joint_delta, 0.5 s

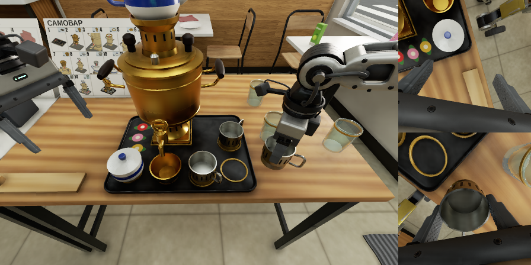R joints 108 50 -114 115 -84 76 4, 395 -201 101, 0 -1 -100, 85 -52 0, 70. L joints 93 69 -79 110 -69 100 -75, 369 276 196, -13 -22 -97, -87 49 0, 100. Torso joints 346. Base. Head 0 46. Camera 121 0 440, 69 0 -72, 0 -100 0

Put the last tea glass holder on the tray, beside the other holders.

R458328528460503463605489 L501500500500501500500500 B500500500
